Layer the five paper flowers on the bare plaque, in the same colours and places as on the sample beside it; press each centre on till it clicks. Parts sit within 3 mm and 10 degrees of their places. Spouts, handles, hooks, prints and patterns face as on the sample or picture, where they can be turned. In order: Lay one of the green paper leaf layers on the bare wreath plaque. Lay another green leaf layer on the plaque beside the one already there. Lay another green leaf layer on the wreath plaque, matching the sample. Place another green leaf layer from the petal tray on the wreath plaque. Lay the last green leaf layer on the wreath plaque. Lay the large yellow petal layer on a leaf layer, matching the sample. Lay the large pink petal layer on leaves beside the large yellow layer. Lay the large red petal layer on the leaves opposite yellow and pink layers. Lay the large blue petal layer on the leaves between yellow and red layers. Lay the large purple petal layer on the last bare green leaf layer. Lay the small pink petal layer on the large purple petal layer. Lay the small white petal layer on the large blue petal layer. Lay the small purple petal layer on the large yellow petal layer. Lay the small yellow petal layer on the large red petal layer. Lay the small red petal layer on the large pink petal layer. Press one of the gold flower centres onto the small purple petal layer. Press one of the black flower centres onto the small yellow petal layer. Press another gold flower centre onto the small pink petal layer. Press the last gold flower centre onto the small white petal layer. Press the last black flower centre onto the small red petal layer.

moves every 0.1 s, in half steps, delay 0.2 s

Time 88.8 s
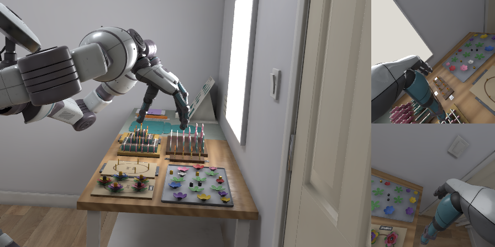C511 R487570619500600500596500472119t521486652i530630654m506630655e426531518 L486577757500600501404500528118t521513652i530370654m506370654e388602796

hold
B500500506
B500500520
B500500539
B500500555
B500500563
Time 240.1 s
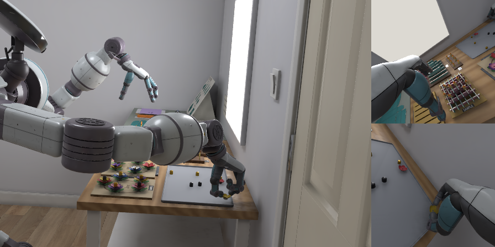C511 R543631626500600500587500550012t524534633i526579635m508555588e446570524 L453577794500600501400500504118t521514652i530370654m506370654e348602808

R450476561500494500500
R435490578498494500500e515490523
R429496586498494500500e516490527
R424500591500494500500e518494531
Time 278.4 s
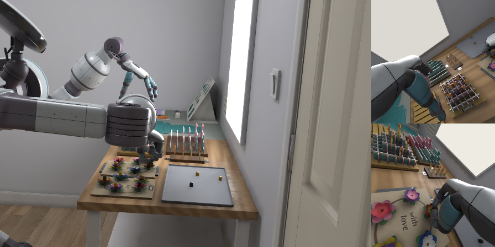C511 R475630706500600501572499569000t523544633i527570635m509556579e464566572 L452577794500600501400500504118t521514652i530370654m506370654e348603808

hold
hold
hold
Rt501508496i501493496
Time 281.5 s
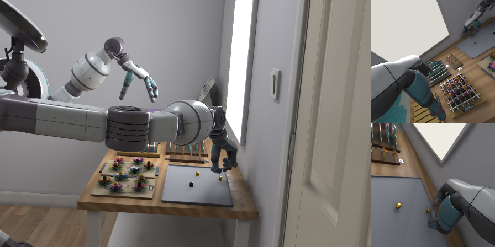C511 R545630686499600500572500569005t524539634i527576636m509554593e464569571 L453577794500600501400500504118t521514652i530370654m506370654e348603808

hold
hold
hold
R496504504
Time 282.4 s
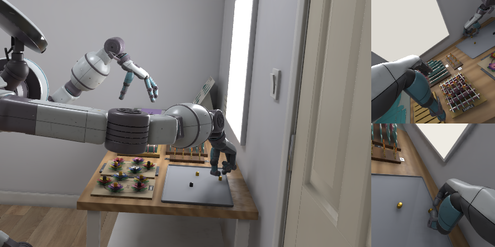C511 R544633687500600500572500569005t524539634i527576636m509554593e464571572 L452577794500600500400500504118t521514652i530370654m506370654e348603808

R500504500
hold
hold
R500500500
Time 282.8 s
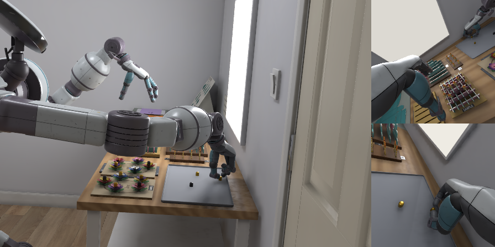C511 R544635687500600500572500569005t524539634i527576636m509554593e464572572 L452577794500600500400500504118t521514652i530370654m506370654e348603808

hold
Rt500504500i500496500
Rt500505500i500495500
Rt500505500i501495500
Rt500504500i501495500
Rt500503500i501495500
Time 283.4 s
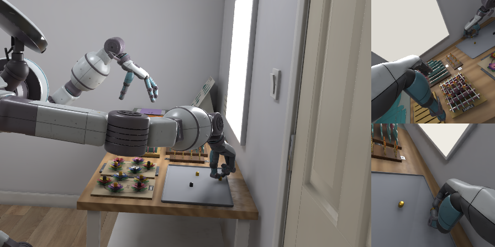C511 R544635687500600500572500569000t524543634i527573636m509554593e464572572 L452577794500600500400500504118t521514652i530370654m506370654e348603808

Rt500500499i500499499
Rt500502497i500497497m500500498
Rt501504496i501496496m500499496
Rt501505497i501495497
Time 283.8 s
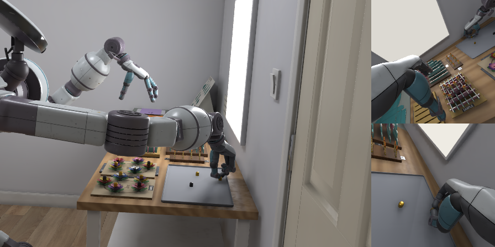C511 R544635687500600500572500569000t524544634i527571636m509554593e464572572 L452577794500600500400500504118t521514652i530370654m506370654e348603808

Rt501506498m500500496
Rm500500496
Rm500500496
Rm500500496
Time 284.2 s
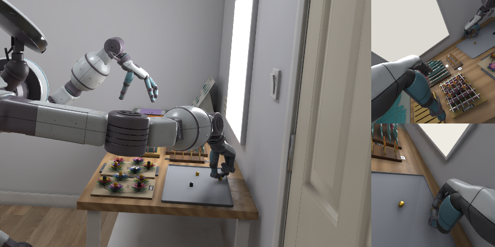C511 R544635687500600500572500569000t524543633i527571635m509554588e464572572 L452577794500600500400500504118t521514652i530370654m506370654e348603808

R500498500
R500484500m500500496
R498468500e502476498
R492454503m500501497
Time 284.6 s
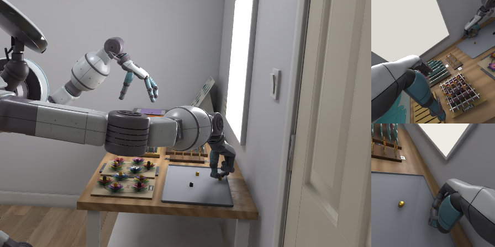C511 R544635687500600500572500569000t525544633i527571635m509554583e464572572 L452577794500600500400500504118t521514652i530370654m506370654e348603808

R482450507
R459460517
R434476530m500501498
R413490539e498482492
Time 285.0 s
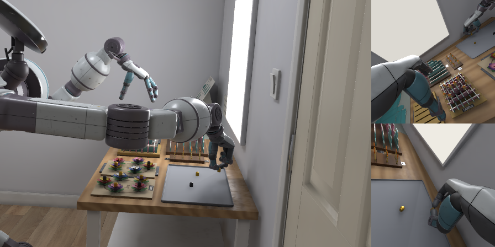C511 R541626688500600500572500569000t525544633i527571635m509555580e464567571 L452577794500600500400500504118t521514652i530370654m506370654e348603808

R403496542e500480498
R399498542e502484506
R399502542e502492508
R401500544e501494512
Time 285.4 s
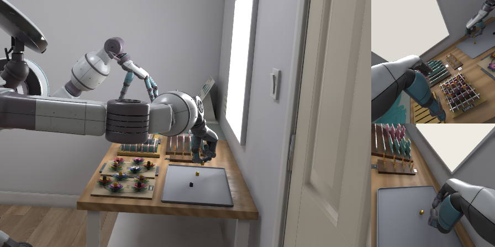C511 R524624696501600500572499569000t525544633i527571635m509556578e464563570 L452577794500600500400500504118t521514652i530370654m506370654e348603808

R401502544e503494520
R399500544
R399500544
R399500544e504496536
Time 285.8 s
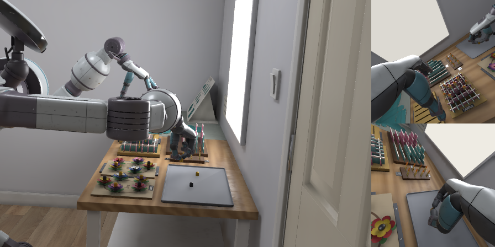C511 R504624705501600501572499569000t525544633i527571635m509556578e464562572 L453577794500600500400500504118t521514652i530370654m506370654e348602808

R401500544e504492538
R399500544498500500500e503492544
R401502542e503498548
R411504539e503500548
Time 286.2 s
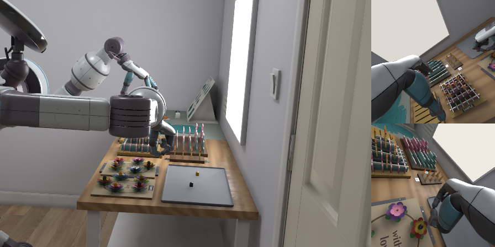C511 R483624714500600501572499569000t525544633i527571635m509556578e465561578 L452577794500600501400500504118t521514652i530370654m506370654e348602808

R426506531e501502542
R446508523e500504532
R465510516500500502500e501504520
R484512507
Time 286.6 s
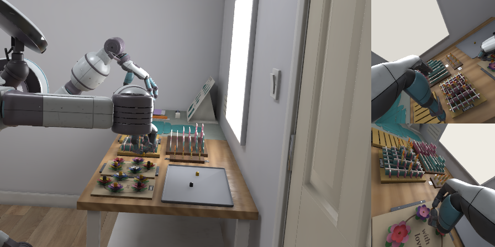C511 R466624721501600500573499569000t525544633i527571635m509556578e466561587 L452577794500600500400500504118t521514652i530370654m506370654e348603808

R494510504
hold
R500504500
hold
